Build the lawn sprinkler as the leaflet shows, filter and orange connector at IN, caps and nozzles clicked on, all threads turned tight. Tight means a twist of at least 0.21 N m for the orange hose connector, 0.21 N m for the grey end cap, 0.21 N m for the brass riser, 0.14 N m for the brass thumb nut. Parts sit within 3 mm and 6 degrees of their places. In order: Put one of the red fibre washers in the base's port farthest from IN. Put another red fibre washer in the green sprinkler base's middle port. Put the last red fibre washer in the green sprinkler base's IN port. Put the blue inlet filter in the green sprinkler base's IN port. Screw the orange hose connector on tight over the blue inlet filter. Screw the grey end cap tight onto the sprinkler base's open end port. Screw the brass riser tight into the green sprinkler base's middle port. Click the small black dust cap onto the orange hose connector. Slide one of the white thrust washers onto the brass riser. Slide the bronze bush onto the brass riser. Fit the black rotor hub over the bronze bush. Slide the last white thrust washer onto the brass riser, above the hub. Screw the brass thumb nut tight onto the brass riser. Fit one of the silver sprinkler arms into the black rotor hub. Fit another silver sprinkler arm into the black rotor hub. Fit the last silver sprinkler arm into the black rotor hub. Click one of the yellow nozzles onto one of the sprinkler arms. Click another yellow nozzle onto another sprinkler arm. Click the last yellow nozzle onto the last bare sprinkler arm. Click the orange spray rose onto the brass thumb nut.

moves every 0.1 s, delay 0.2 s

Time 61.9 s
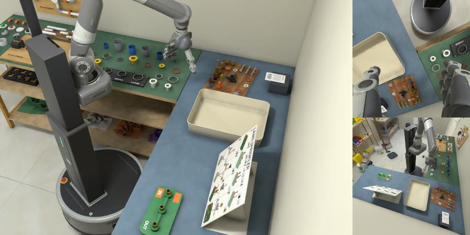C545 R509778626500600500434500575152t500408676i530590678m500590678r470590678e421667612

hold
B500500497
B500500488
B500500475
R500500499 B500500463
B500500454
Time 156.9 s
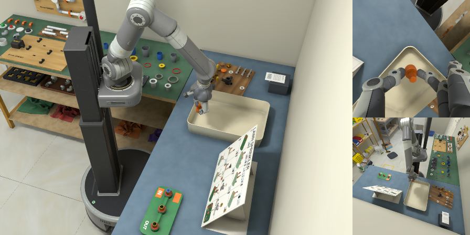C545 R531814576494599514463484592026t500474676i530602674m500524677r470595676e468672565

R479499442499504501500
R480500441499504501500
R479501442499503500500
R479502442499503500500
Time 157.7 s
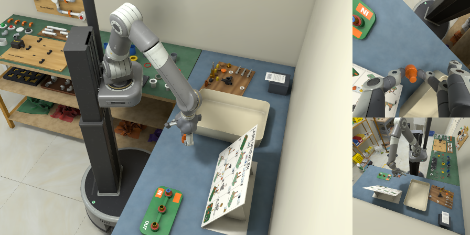C545 R512813524496599514473485595026t500474676i530602674m500524677r470595676e456674550

R479511443499503500500
R479514444499504500500
R480518445499504500500e491525467
R483526451499503500500e488530463
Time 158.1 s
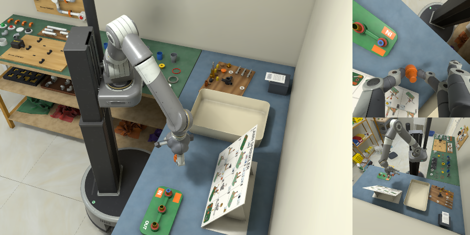C545 R502817498497599515478485596026t500474676i530602674m500524677r470595676e452681538

R485532458499503500500e488532465
R491528474e493525476
R497520490
R501510499498501500500
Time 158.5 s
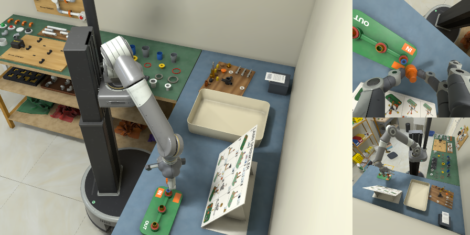C545 R494828476497599515483485597026t500474676i530602674m500524677r470595676e448694522

hold
hold
hold
hold
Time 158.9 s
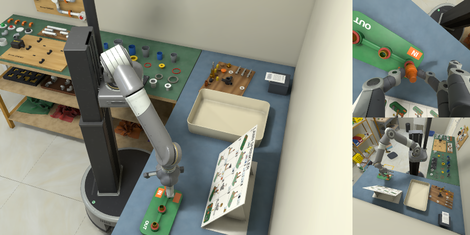C545 R493834474497599514484486598026t500474676i530602674m500524677r470595676e448698519

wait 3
R501503501
R501506501
R501508500
R500509500500500499500
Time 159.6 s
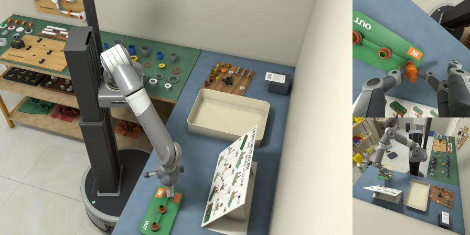C545 R493834474497599513484486598026t500474676i530602674m500524677r470595676e448698519

R500510500
R500509500
R500505500
hold
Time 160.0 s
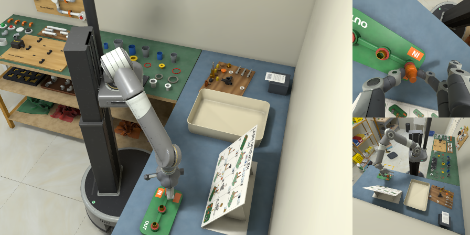C545 R493838474498599513484486598026t500474676i530602674m500524677r470595676e448700517

hold
R500501501500517500500
R500501501500536500500
R500501501500548500500
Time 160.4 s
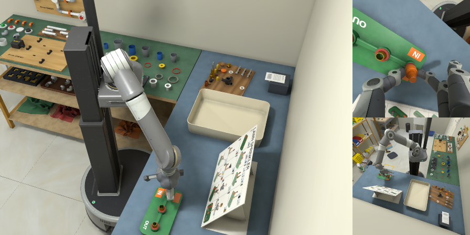C545 R493839474498599513484487598026t500474676i530602674m500524677r470595676e448701517

R499501501501554500500
R499501501501556500500
R500501502500556500500
R500501502500556500500
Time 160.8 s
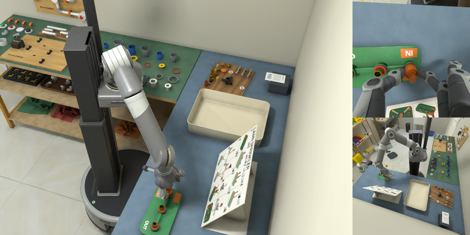C545 R493839474507599512548486587026t500474676i530602674m500524677r470595676e449698519

R500501502500556500500
R500501502500556500500
R501501502500556500500
R501501502500555500500
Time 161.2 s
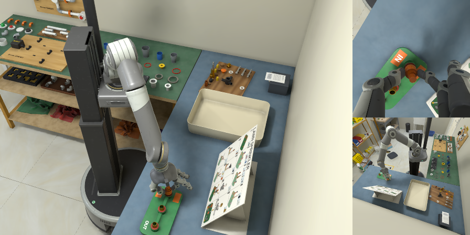C545 R493839474513599503597486520026t500474676i530602674m500524677r470595676e454693525

R501501502500555500500
R501501502500556500500
R502501502500556500500
R502502501500556500500
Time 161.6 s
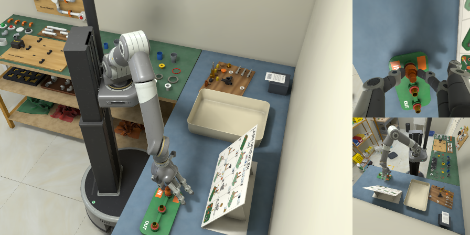C545 R493839474511599492579486440026t500474676i530602674m500524677r470595676e466690533

R502502501500556501500
R502501501500555501500
R502501501500555501500e547524527
R501502500500556500500
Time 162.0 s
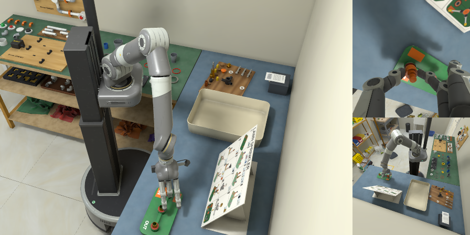C545 R493839474501599487506487401026t500474676i530602674m500524677r470595676e484693544

R501501500500556500500
R501501500500556501500
R501502499500556501500
R501501499500555501500
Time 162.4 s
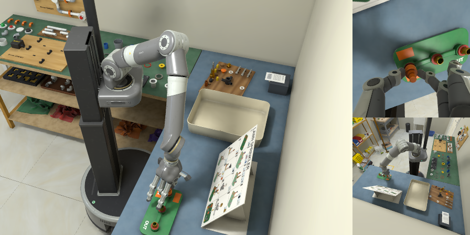C545 R493839474491599490430487430026t500475676i530602674m500524677r470595676e502704553

R500501499500555500500
R500501499500555500500
R500501499500555500500
R500501500500550500500
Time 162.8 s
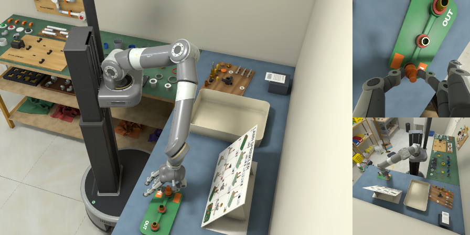C545 R494839474486599501401486507026t500475676i530602674m500524678r470595676e512718556

R500501500500541500500
R500501500501524500500
hold
hold
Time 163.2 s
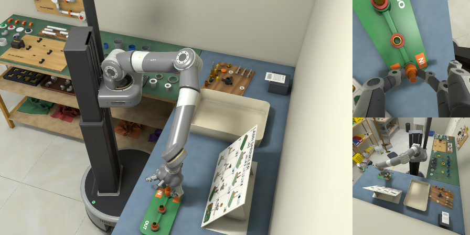C545 R493840474490599509432486572026t500475676i530602674m500524678r470595676e516727554

Rt500511496i500505497m500483495
R500501501500499500500t500504499i500502499m500494499
Rt500499500i500501500m500501500
R500501501500496500500t500498500m500502500
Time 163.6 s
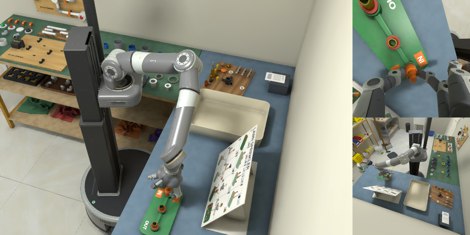C545 R493840474491599511437486577026t500475676i530602674m500524678r470595676e515728554

R500501501500483500500t500497500m500503500
R500501501500468500500t500497500i500499501m500503500
R500500501500457500500t500497500i500503498r500505497
R500499501500450500500i500506496r500508496
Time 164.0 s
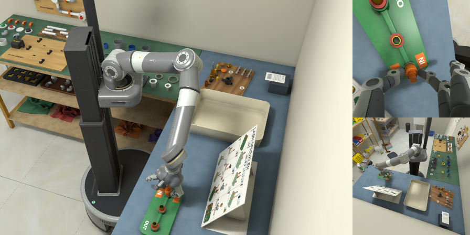C545 R493840474489599509424486564032t500472676i530602674m500527678r470595676e515727554

R501499501500448499500t500498500i500508494m500501500r500517490
R500499501500448499500i500515489r500519488
R499500501500448500500i500513491r500518488
R499500502499447500500i500519485r500513491
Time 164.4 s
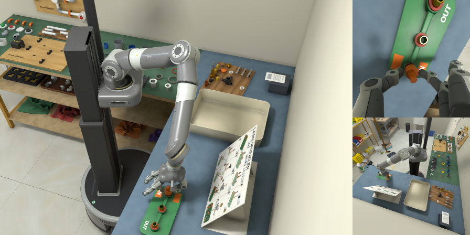C545 R494840474487599500401487494036t500469676i530604673m500529678r470606670e512717556

R500499502500448500500i500515488r500508493
R499499501500448500500i500511491r500504496
R499500500500448500500i500509492r500503497
R499500500500448500500i500505496r500503497
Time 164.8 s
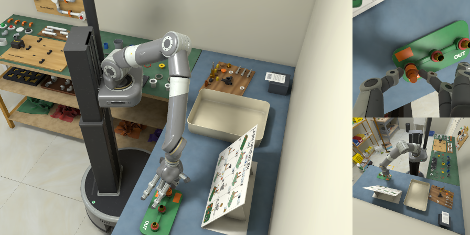C545 R494840474491599490437487424037t500469676i530619662m500529678r470621660e503705553

R498499500500448500500r500503497
R498499500501448499500r500503497
R499500500501448499500i500501499r500503497
R499500499501447500500r500506495
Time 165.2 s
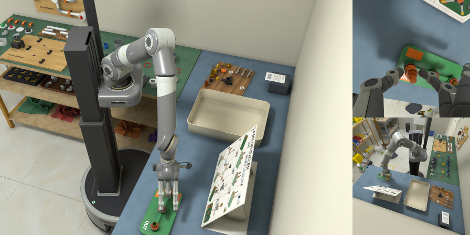C545 R493840474501599487512487402037t500469676i530624658m500529678r470619662e487694545

R499500499500448500500
R499499499500448499500r500504497
R499500499501448500500r500503497
R499500499501448500500
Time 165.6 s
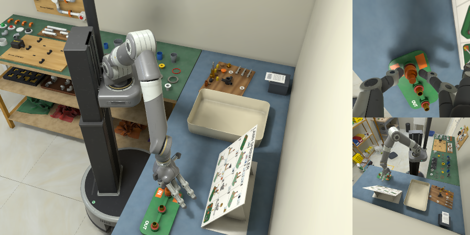C545 R493840474510599492580487441037t500469676i530625657m500529678r470623659e470691535

R500501500501448500500e478507483
R500500499500448500500
R501500499500447500500
R500501499501447500500
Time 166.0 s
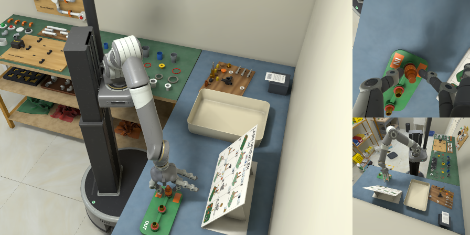C545 R493840474512599503596488527037t500469676i530625657m500529678r470624657e455693525

R500500499501448500500
R501500500500448500500
R501500500500448500500
R501501500500449500500t500504500m500496500
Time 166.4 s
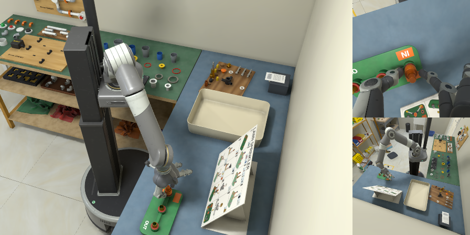C545 R493840474507599510555487583037t500469676i530625657m500529678r470624657e451697521

R501500500500454500500t500505500m500495500
R501500501500461500500t500505500m500495500
R501500501500477500500t500505500m500495500
R500500500500496500500t500501500m500495500e496502498
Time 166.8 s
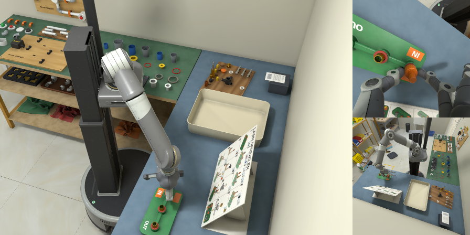C545 R493840474498599512484488598031t500472676i530625657m500526678r470625657e448701517

R499500500500518500500t500506498i500498502m500492497r500498502e493500498
R499500501500535500500t500511496i500494505m500483493r500493506
R499500501500547500500t500516494i500493506m500476490
R499500501500553500500i500492506m500478491r500492506
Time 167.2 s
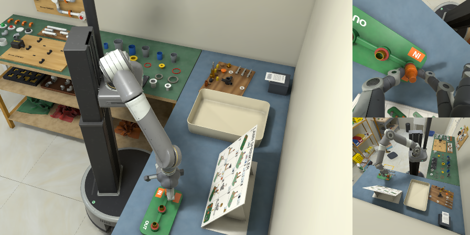C545 R493840474499599512490488599028t500473676i530624657m500524678r470624658e447701516

R499500501500555500500t500516494i500492506m500477491r500492506
R499500501500556500500t500516495i500492506r500492506
R500499502500556500500i500492505r500492505
R500499502500556500500i500492505r500492505
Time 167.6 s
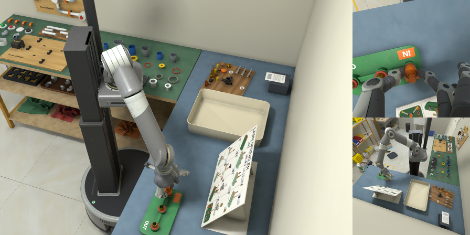C545 R493840474508599509564488576026t500474675i530615665m500523678r470614665e448698519

R500500502500556500500i500492505r500492505
R500500502500556500500i500492505r500492505
R501499502500556500500i500492505r500492505
R501500502500556500500
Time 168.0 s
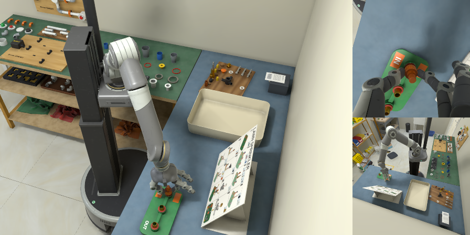C545 R493840474512599500599488501026t500474676i530605671m500523678r470605671e455693525

R501500502500555500500
R501499502499555500500
R502500502499556500500
R502500502500556500500
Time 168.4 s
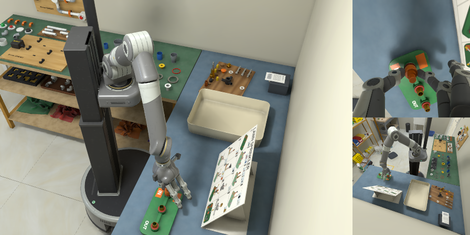C545 R493840474508599491566488425026t500474676i530599675m500523678r470598675e467691533

R502500501500555500500
R502500501500555501500
R502499500499556501500
R502500500499556501500
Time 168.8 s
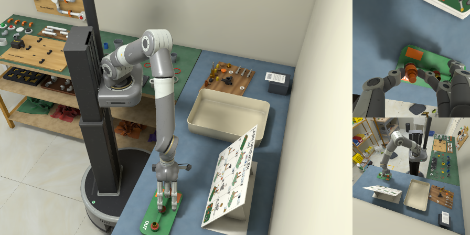C545 R493840474499599489487489402026t500474676i530599675m500523678r470598675e484694542

R502500500499555500500
R501500499500555500500
R501500499500556500500
R501500499500556501500
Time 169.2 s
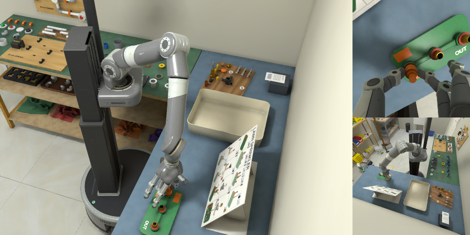C545 R493840474490599494417488446026t500474676i530599675m500523678r470598675e501704551

R500500499500555501500
R500500499500554500500
R500500499500549500500
R500499499500541501500
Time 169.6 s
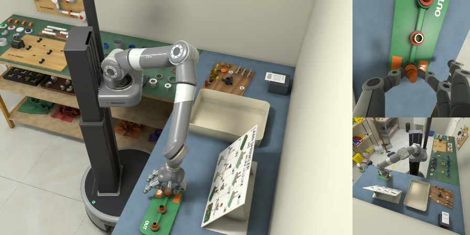C545 R493840474488599504405488527026t500474676i530599675m500523678r470598675e511716554

R500499500500524501500
hold
hold
Rt500511496m500482493
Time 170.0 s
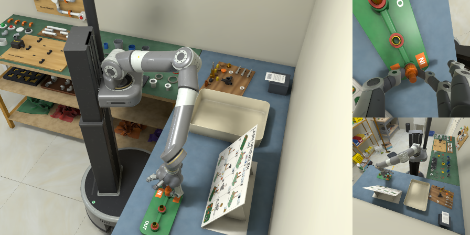C545 R494840474491599509430487570026t500474676i530599675m500523678r470598675e514724553

R500500500500499500500t500504499m500494498
Rt500499500m500501500
R500499500500496500500t500498500m500502500
R500500501500482500500t500497500m500503500
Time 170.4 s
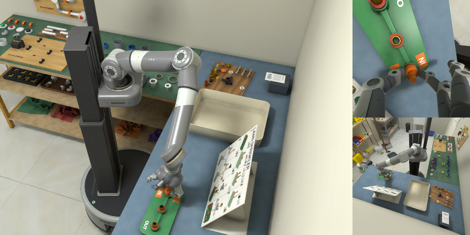C545 R494840474491599509429488569027t500474676i530599675m500524678r470598675e514724553

R500500501500466500500t500496500m500503500
R499500501500454500500
R500499501500447500500i500509495m500502500r500509495
R500499501500445500500i500515491r500515491
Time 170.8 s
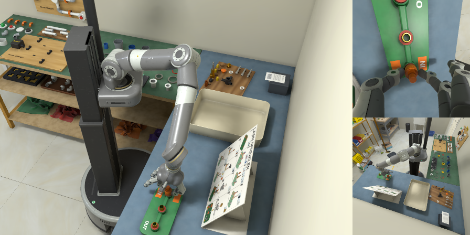C545 R494840474489599505409488539034t500470676i530599675m500528678r470598675e512720554

R499500501500444500500i500519487r500519487
R499500501500444500500i500516488r500517488
R499499501500444500500
R500499501500444500500i500508494r500508493
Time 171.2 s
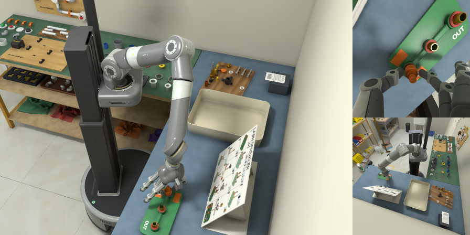C545 R493841474489599495411488456037t500469676i530614666m500529678r470613666e506709553

R499500501500444499500i500505496
R499500500500444499500r500503497
R499499500500445500500
R499499500500445500500
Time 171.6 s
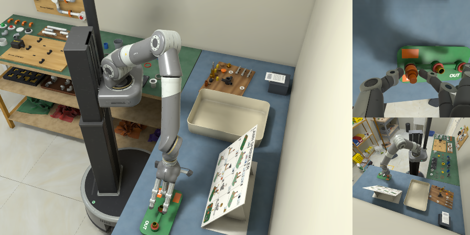C545 R493841474497599488476488404037t500469676i530624658m500529678r470623658e492697547

R499500500501444500500
R498500499501444500500
R499500499501445499500
R499500500501445499500
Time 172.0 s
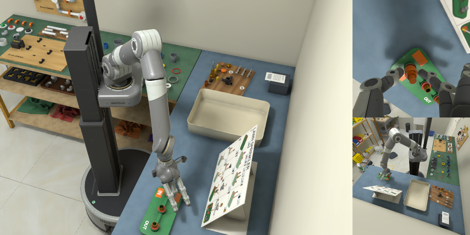C545 R493840474506599490558488419037t500469676i530625657m500529678r470624657e475691537

R499500499500444499500
R500500499500444500500
R500500499501444500500
R500500500501445500500
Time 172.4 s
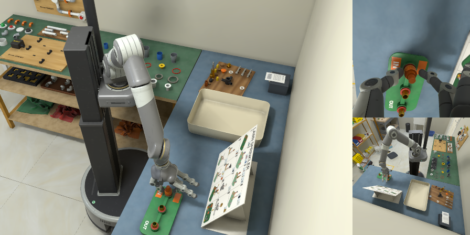C545 R493840474512599498599488492037t500469676i530625657m500529678r470624657e459692528

R500500499500445500500
R500501500500444500500
R501500500501444500500
R501500499501445500500
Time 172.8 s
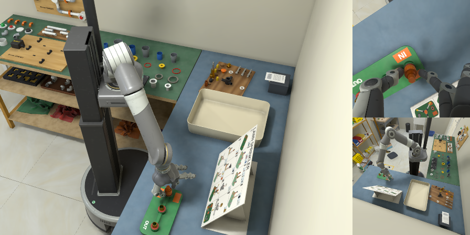C545 R493840474508599508570488570037t500469676i530624657m500529678r470624657e450696521

R501500499500446500500t500504500m500495500
R501501501500450500500t500505500
R501500501500458500500t500505500m500495500
R500500500500476500500t500501500m500495500
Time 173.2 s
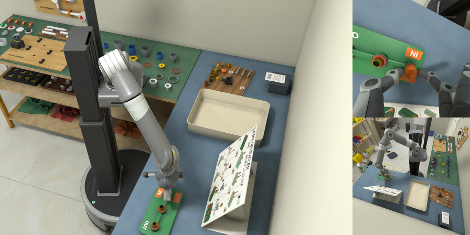C545 R493840474499599512495488599034t500470676i530624657m500527678r470624657e446701516

R500500500500496500500t500499500m500495500e496502498
R500500500500517500500t500506498i500499501m500492497r500499501e493501498
R500500500500535500500t500512496i500495504m500484494r500494505
R500500500500547500500t500517494i500491507m500477490r500493506
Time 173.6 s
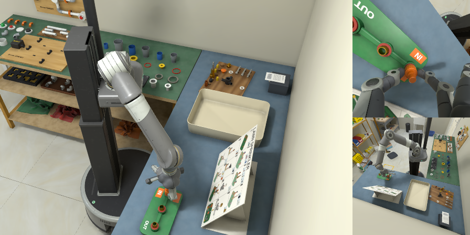C545 R493840474496599512470488595029t500471676i530624657m500524679r470624657e445703515

R500500501500554500500i500492507r500492506
R499499501500556500500t500516495i500492506m500477491r500492506
R499499501500556500500i500492506r500492506
R500499501500555500500i500492505r500492505
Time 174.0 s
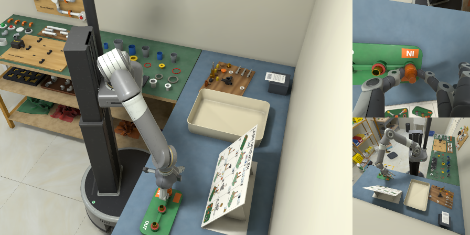C545 R493841474505599511542488590026t500473675i530617664m500522678r470617663e445700517

R500499501500556500500i500492505r500492505
R500500502500556500500i500492505r500492505
R500499502500555500500i500492505r500492505
R500499502500555500500i500493504r500492505
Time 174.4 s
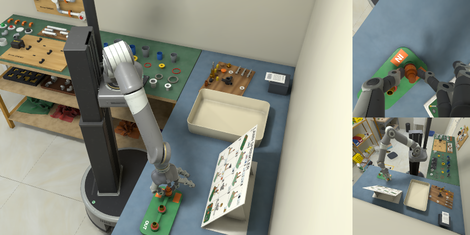C545 R493841474511599503596488527026t500473675i530607670m500522678r470607669e450695522

R501500502500556500500i500496502r500492504
R501500502500556500500
R501499502500555500500i500498501
R501500502500555500500i500498501r500497501
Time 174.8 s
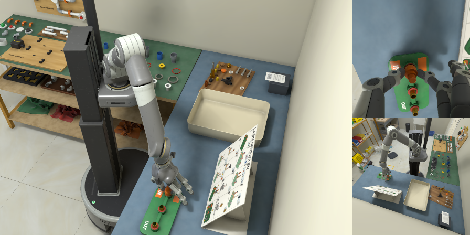C545 R493841474510599494583488445026t500474675i530600675m500523678r470598675e461691529

R501500501500555501500
R501499501500555501500
R502500501500556501500
R501500501500556500500
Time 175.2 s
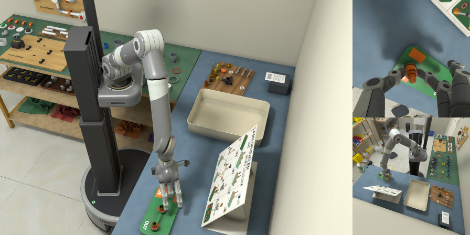C545 R493841474502599488513488402026t500474675i530598675m500523678r470595676e477692538

R501500500500556501500
R501500500500556501500
R501500500499555501500
R501500500500555500500
